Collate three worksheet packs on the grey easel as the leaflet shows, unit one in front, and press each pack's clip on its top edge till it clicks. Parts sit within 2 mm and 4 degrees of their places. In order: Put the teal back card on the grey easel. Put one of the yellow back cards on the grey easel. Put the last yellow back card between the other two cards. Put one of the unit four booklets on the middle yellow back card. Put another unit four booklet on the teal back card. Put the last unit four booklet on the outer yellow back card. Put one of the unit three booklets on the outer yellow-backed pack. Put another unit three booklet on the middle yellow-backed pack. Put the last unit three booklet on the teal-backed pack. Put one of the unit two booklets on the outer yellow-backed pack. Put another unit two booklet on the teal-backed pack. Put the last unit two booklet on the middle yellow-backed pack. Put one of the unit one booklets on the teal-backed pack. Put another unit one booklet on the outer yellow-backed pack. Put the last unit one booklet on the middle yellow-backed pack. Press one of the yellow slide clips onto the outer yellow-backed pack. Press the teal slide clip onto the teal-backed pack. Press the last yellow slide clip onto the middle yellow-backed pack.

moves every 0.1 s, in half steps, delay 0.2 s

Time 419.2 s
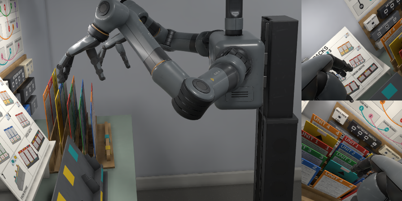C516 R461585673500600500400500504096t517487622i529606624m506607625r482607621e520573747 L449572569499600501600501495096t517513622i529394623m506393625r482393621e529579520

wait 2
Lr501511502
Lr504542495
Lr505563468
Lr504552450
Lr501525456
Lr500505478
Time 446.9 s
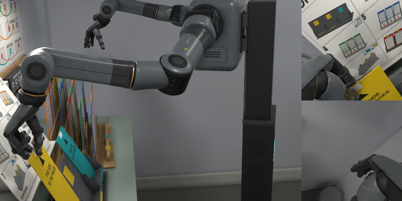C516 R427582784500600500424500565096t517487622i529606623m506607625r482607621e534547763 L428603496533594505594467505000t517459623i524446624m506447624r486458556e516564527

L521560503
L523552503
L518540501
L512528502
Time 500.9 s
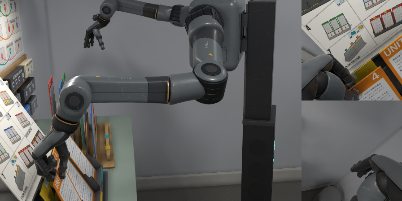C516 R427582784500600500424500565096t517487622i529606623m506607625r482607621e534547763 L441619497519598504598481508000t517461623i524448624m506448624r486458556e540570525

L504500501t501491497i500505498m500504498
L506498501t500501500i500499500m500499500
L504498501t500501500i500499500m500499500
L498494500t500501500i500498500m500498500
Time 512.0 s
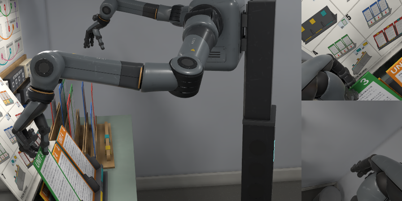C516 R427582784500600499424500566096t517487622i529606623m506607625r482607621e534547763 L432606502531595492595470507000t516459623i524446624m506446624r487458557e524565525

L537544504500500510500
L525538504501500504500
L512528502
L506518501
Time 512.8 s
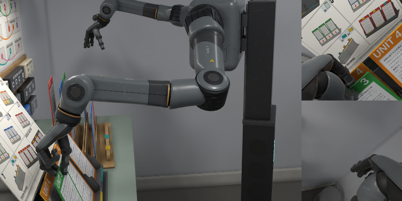C516 R427582784500600500424500565096t517487622i529606623m506607625r482607621e534547763 L441619503521597491598479508000t516459623i524446624m506446624r487458557e541575527

L504498501t500501500i500499500m500499500r500501500
L502496502r500501501
L498494498t500501500i500498500m500498500
L491490497t500501500i500498500m500498500
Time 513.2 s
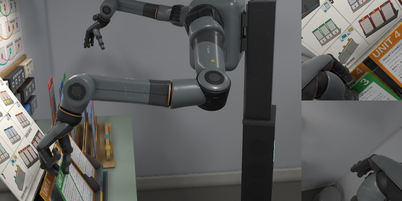C516 R427582784500600500424500565096t517487622i529606623m506607625r482607621e534547763 L442619503521597491598479508000t516461624i524445625m506445624r487458557e542575527

L481486497t500506500i501494500m500494500r500500501
L473482498t501507500m500494500r500501505
L467470499r500502506
L466460501t501502500m500499500r500501506
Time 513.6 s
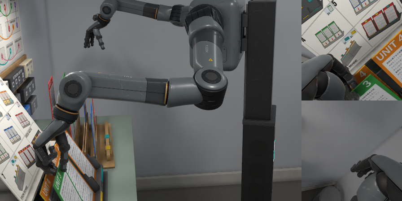C516 R427582784500600500424500565096t517487622i529606623m506607625r482607621e534547763 L438616502521597491597479508010t516466624i525439625m506439624r487459559e538574527

L470460517r500500505
L478464538
L487474563
L493484584
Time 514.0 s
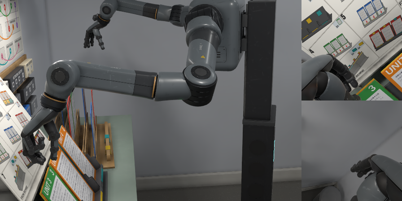C516 R427582784500600500424500565096t517487622i529606623m506607625r482607621e534547763 L432608507521597491597479508014t517468624i525438625m506438624r487460566e532571526

L495492600
L494492606
L494490606
L494490606e483502505
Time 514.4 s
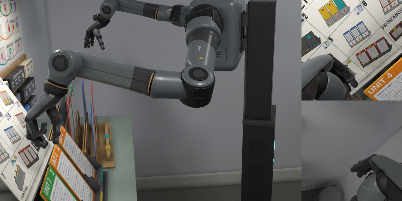C516 R427582784500600500424500566096t517487622i529606623m506607625r482607621e534547763 L430605527521597491598479508014t517468624i525438625m506438624r487459566e531573527

L496490606e476500504
L496490606e469502507
L494490606500500502500
L494490606
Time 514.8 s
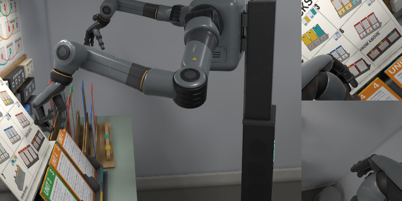C516 R427582784500600500424500565096t517487622i529606623m506607625r482607621e534547763 L429603548521597491598479508014t517468624i525438625m506438624r487459566e527573528

L496490606503500504500
L496490606503500506500
L496490606503500506500
L496488606501500508500
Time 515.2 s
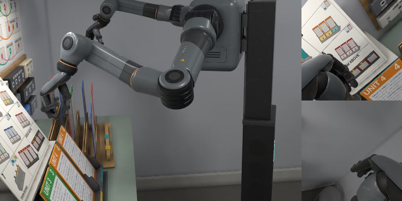C516 R427582784500600500424500565096t517487622i529606623m506607625r482607621e534547763 L428600574518598491598482508014t517468624i525438625m506438624r487459566e516575533

L496490606502498510500
L496490606502498510500
L496490604502500512500
L496490606502500516500
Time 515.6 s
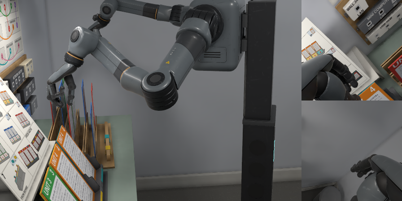C516 R427582784500600500424500565096t517487622i529606623m506607625r482607621e534547763 L427598598512599492599489510014t517468624i525438625m506438624r487459566e504578541

L496490606504498516500e454510554
L496490606504498516500e452508558
L498490604503498518500e455510564
L498490604503500518500e458510569
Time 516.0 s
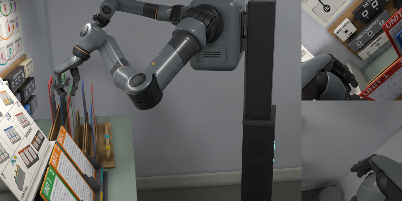C516 R427582784500600500424500565096t517487622i529606623m506607625r482607621e534547763 L425596622501600494599500511014t517468624i525438625m506438624r487459566e493581554

L498490606503500518500e461506575
L498490606503498518500e465502576
L496490606503498518500e468498580
L494496602503498518500e472496579
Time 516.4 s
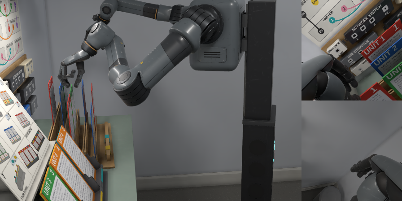C516 R427582784500600500424500565096t517487622i529606623m506607625r482607621e534547763 L424594642489599495599512512014t517468624i525438625m506438624r487459566e486582566

L488506591502500516500
L480518578502500512500
L476526556
L477528536503500504500
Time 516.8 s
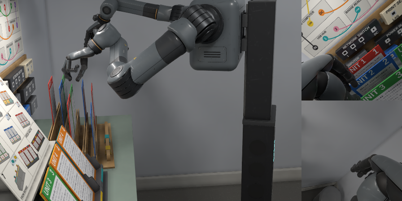C516 R427582784500600500424500566096t517487622i529606623m506607625r482607621e534547763 L421595666476597495596524513014t517468624i525438625m506438624r487459566e479581587

L483522521
L489514510
hold
hold
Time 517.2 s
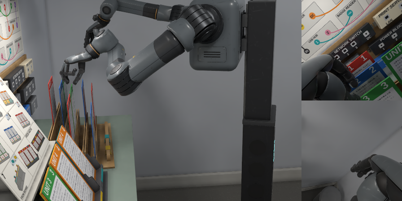C516 R427582784500600500424500565096t517487622i529606623m506607625r482607621e534547763 L417599672475597496596525514014t517468624i525438625m506438624r487459566e479581592

L500500498
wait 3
L502508500
L504518499
L504530501502500498500
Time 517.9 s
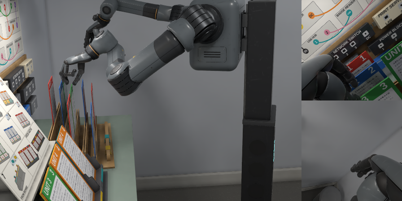C516 R427582784500600499424500565096t517487622i529606623m506607625r482607621e534547763 L417600672475597497596525514014t517468624i525438625m506438624r487459566e479581592

L504538501e507508493
L502532500
L500522498
hold
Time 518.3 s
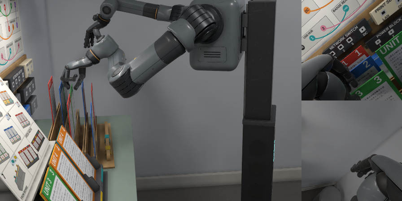C516 R427582784500600499424500565096t517487622i529606623m506607625r482607621e534547763 L418607672476597497596524514014t517468624i525438625m506438624r487459566e480583591

hold
hold
Lt500495500i499505500m500504500
L500500500
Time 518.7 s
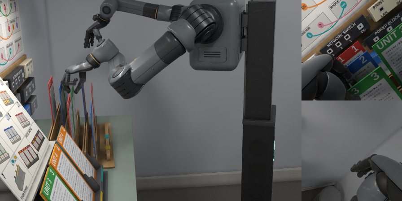C516 R427582784500600499424500565096t517487622i529606623m506607625r482607621e534547763 L418608672476597497596524514014t517468624i525438625m506438624r487459566e481583591

Lt500495500i499506500m500505500
Lt500495500i499506500m500505500
Lt500495500i499506500m500505500
Lt500497500m500505500
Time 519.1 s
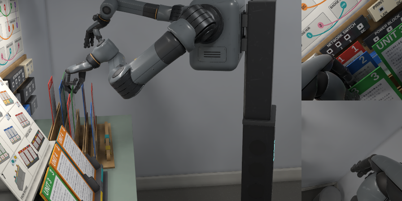C516 R427582784500600499424500565096t517487622i529606623m506607625r482607621e534547763 L418609672476597497596524514004t517463624i524443625m506443624r487459566e481584591

Lt500494498i500505498m500502499
Lt502480491i499511495m500508495r500500498
Lt504468484i499516492m500513492r500500497
Lt505465481i499518491m500515491
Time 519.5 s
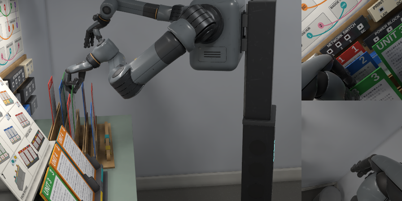C516 R427582784500600499424500565096t517487622i529606623m506607625r482607621e534547763 L418609672476597497596524514000t517461624i524447625m506446624r487459566e481583591

Lt506466482i498519491r500500497
Lt506467483m500516491r500500497
L502496500
L502488500r500500497
L500474500500500498500
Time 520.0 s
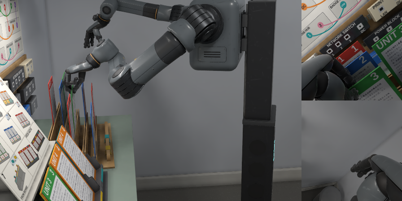C516 R427582784500600499424500565096t517487622i529606623m506607625r482607621e534547763 L418609672476597497596524514000t516460623i524446625m506446624r487459562e481584591

L500458502499500496500
L503438504499502496500r500499498
L500420502499504496500
L500410498499512496500e477466497
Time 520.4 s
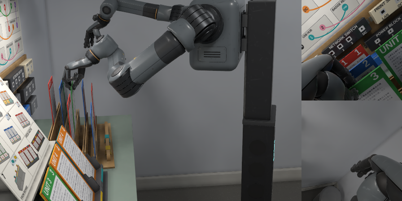C516 R427582784500600500424500565096t517487622i529606623m506607625r482607621e534547763 L418602672478597497597522513000t516459623i524446625m506446624r487459559e479581592

L499406494500524498500r500499498e477464481
L497410482500530500500e483470466
L497418466500534500500
L494428448500532502500
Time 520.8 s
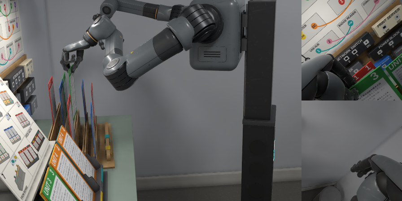C516 R427582785500600499424500566096t517487622i529606623m506607625r482607621e534547763 L418585672479598499598521504000t516459623i524446625m506446624r487458557e475576591

L491438429501524504500
L490448412501514504500
L489458405501506504500
L489468401501500504500
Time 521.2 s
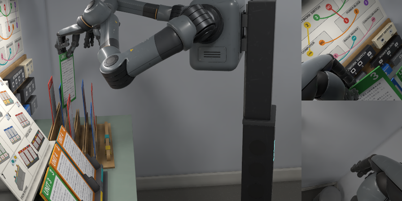C516 R427582784500600499424500565096t517487622i529606623m506607625r482607621e534547763 L416567659477597505595523480000t516459623i524446625m506446624r486458556e476571574

L489474401501494504500e529494429
L490478398501490504500
L492482396500490502500
L496484395500488502500
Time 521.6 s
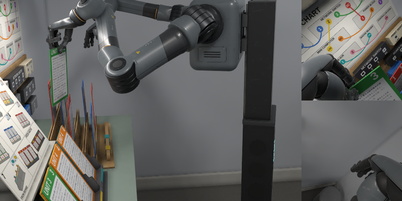C516 R427582784500600499424500565096t517487622i529606623m506607625r482607621e534547763 L414560637474596505595527482000t516459623i524446625m506446624r486458556e482571559

L498486397500486500500
L502488396499484496500
L508490398497484494500
L518494406498486490500
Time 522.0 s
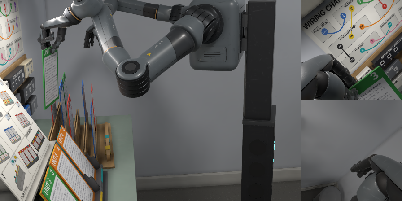C516 R427582784500600499424500565096t517487622i529606623m506607625r482607621e534547763 L413557613473596503596527491000t516459623i524446625m506446624r486458556e492571547

L530498420499488482500
L541504439498492476500t507467483i498520491
L550510458497496470500e518482475
L555520475499500466500e521464464
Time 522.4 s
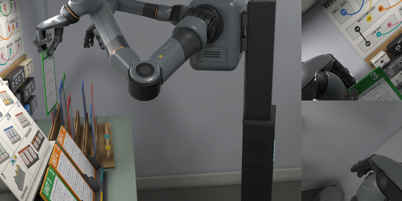C516 R427582784500600499424500565096t517487622i529606623m506607625r482607621e534547763 L417556596480598501598520499000t516459623i524446625m506446624r486458556e497571542

L557528487500502464500e522458462
L551536490500502464500e523458466
L541544488501502465500e527458467
L527554478501502469500e534460468
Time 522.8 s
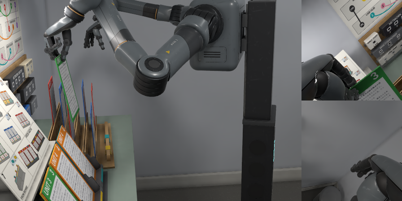C516 R427582784500600499424500565096t517487622i529606623m506607625r482607621e534547763 L431562589507600500600493499000t517460623i524447625m506447624r486458556e504563533

L510560462502500473500e534468472
L495564444501498480500e530490483
L483564428500496486500e525510492
L473562419500494490500e523514494
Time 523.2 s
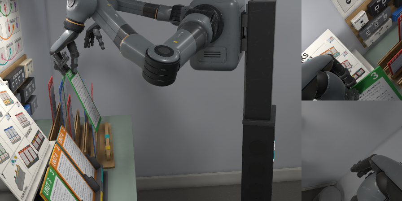C516 R427582784500600499424500565096t517487622i529606623m506607625r482607621e534547763 L436574583529596501596471498000t517460623i524447625m506447624r486458556e511557527

L471558415501494494500
L470552414499494496500
L472548411498494498500
L476542413498494500500
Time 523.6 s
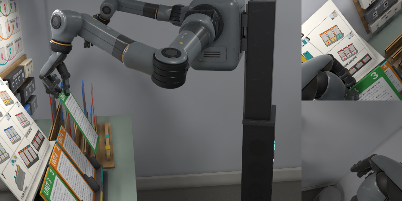C516 R427582784500600499424500565096t517487622i529606623m506607625r482607621e534547763 L431587565536593503593464501000t517460623i524447625m506447624r486458556e515560526

L481536418
L487528429e507516503
L493522442498498502500e505516503
L496516458
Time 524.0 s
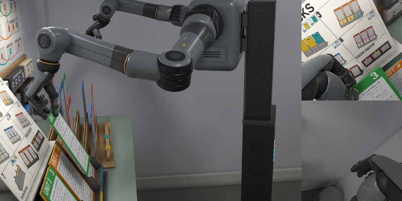C516 R427582784500600499424500565096t517487622i529606623m506607625r482607621e534547763 L426596546536593504593464505000t517460623i524447625m506447624r486458556e517562526

L498508474
L500504486500500500500
hold
Li498520490m500514492
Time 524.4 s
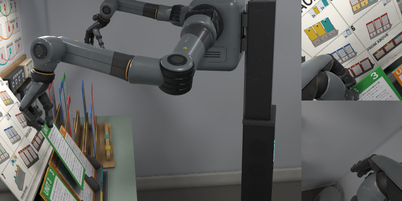C516 R427582784500600500424500565096t517487622i529606623m506607625r482607621e534547763 L425600538536593504593464506000t517460623i524447625m506447624r486458556e518563526

hold
hold
L502506502500500502500
L507516505501500506500
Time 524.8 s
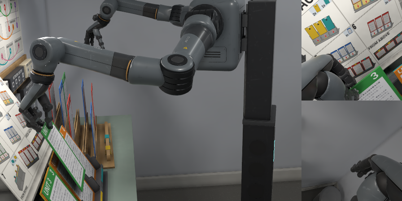C516 R427582784500600500424500565096t517487622i529606623m506607625r482607621e534547763 L425600538536593505593464506000t517460623i524447625m506447624r486458556e518563526

L521532507502500512500
L533544507502500516500
L544548507501502518500
L546546507498502516500
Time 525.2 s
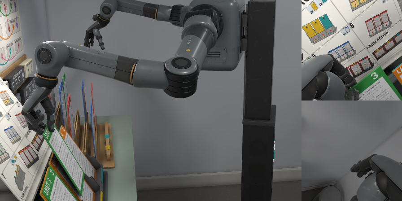C516 R427582784500600499424500566096t517487622i529606623m506607625r482607621e534547763 L428605539530595505595470505000t517460623i524447625m506447624r486458556e527569526

L537542506500500510500
L523536505501500504500
L512528502
L506518501
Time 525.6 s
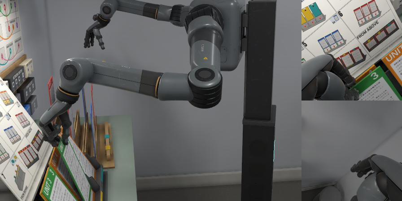C516 R427582784500600499424500565096t517487622i529606623m506607625r482607621e534547763 L435614540520598505598480505000t517460623i524447625m506447624r486458556e538574527

L504508499
hold
hold
hold
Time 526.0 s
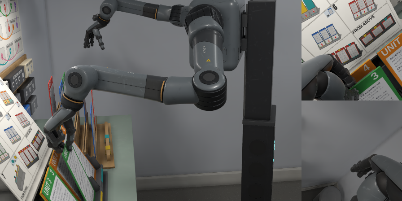C516 R427582784500600500424500565096t517487622i529606623m506607625r482607621e534547763 L437618540520598505598480505000t517460623i524447625m506447624r486458556e541575527

Lt505474488i499516493m500510494
L502498502t502491497i500505498m500504498
L504496501t500501500i500499500m500499500
L504494499t500501500i500499500m500499500
L498492498t500501500i500498500m500498500
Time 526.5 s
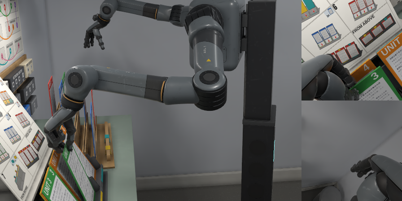C516 R427582784500600500424500565096t517487622i529606623m506607625r482607621e534547763 L437618540520598505598480505000t517461623i524446625m506447624r486458556e541575527

L490488498t500501500i500498500m500498500
L479486497t500505500i501493500m500494500r500501502
L473484498t500507499i501493499m500493500r500501505
L467472499t500505499i500495499m500495500r500500506
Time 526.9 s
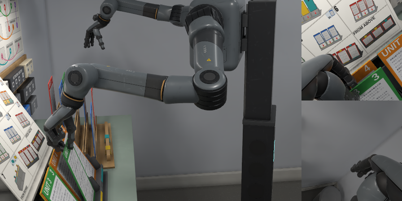C516 R427582784500600500424500565096t517487622i529606623m506607625r482607621e534547763 L437616540520598505598480505003t517463624i524444625m506444624r486458556e540575527

L466460501t500502500r500501505
L471458519498498502500r500501505
L476464540r500501504
L484474565500500502500
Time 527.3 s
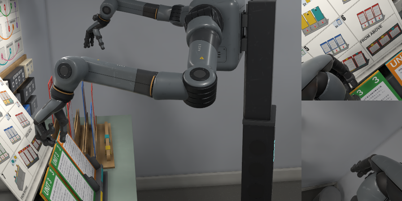C516 R427582784500600500424500565096t517487622i529606623m506607625r482607621e534547763 L429609540520598505598480505015t517469623i525437624m506438624r487459563e531572527

L487482587501500504500r500500502
L489486601
L490488605501500504500
L488488605501498506500
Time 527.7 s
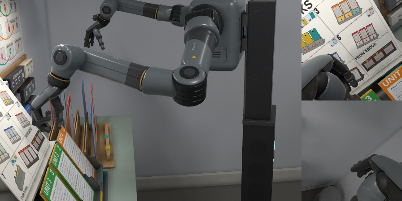C516 R427582784500600500424500565096t517487622i529606623m506607625r482607621e534547763 L425604556517598504598482506014t517469624i525437624m506438624r487460566e524572528

L488488607501498506500
L490488605501500504500e447502522
L490488605501500504500
L488486605501500506500
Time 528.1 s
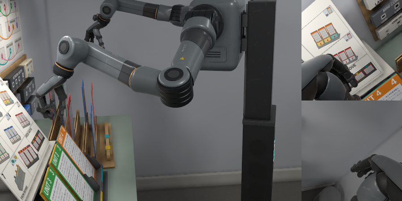C516 R427582784500600500424500566096t517487622i529606623m506607625r482607621e534547763 L422601579514599504599486507014t517469624i525437624m506438624r487460567e513573533

L488486607501500506500
L488488607501498506500
L488488607499498506500
L490488605499500508500
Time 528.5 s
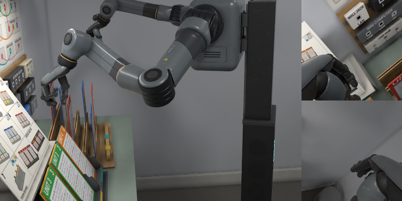C516 R427582784500600500424500565096t517487622i529606623m506607625r482607621e534547763 L420598603510599504599489507014t517469624i525437624m506438624r487460567e500576543

L490486605502500510500
L490486605502498510500
L490488605500498510500e451498574
L488488607500498510500e453494576
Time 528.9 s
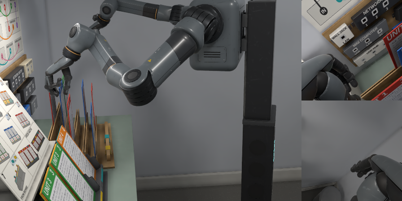C516 R427582784500600500424500566096t517487622i529606623m506607625r482607621e534547763 L417596627504600504600495509014t517469624i525437624m506438624r487460567e488579558

L488488605500498512500e460494579
L490488605500498512500e466492582
L490486605500498514500e471488585
L490486605500498514500e475486587
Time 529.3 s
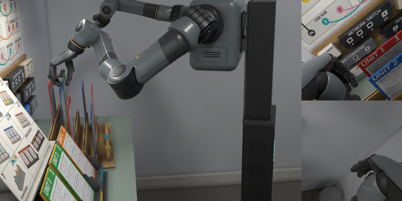C516 R427582784500600500424500566096t517487622i529606623m506607625r482607621e534547763 L415593647498600503599502510014t517469624i525437624m506438624r487460567e480577572

L490486607500498514500e479482588
L490488605500498514500e485478589
L488488605500498514500e490472593
L488488605502498514500e496468594
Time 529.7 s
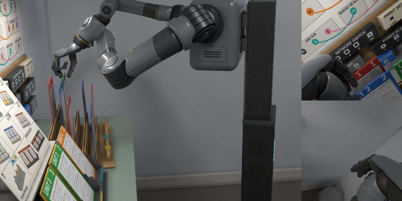C516 R427582784500600500424500566096t517487622i529606623m506607625r482607621e534547763 L412590674487599502598513512014t517469624i525437624m506438624r487460567e473572596

L485490601502498512500
L482502590500498510500
L476514579502498510500
L473524559
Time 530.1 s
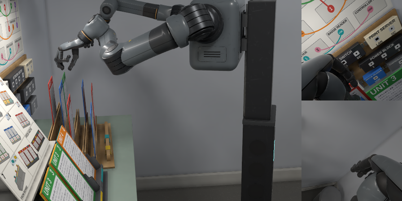C516 R427582784500600500424500566096t517487622i529606623m506607625r482607621e534547763 L409588697478598501597521514014t517469624i525437624m506438624r487460567e474565618

L473526537
L479522519502500502500
L487516508
L494508501
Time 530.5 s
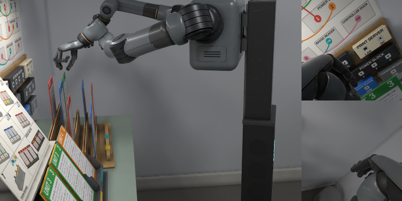C516 R427582785500600500424500566096t517487622i529606623m506607625r482607621e534547763 L403593709475597501596525515014t517469624i525437624m506438624r487460567e479561630

hold
hold
hold
hold
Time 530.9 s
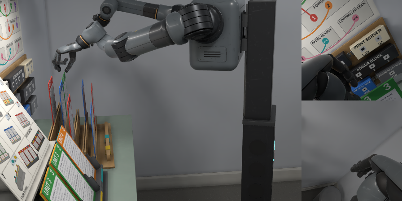C516 R427582784500600499424500565096t517487622i529606623m506607625r482607621e534547763 L402595709474597502596525515014t517469624i525437624m506438624r487460567e479561630

hold
L500500498
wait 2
L500500500
hold
L502504502
L504512501
L506526501
L506538501
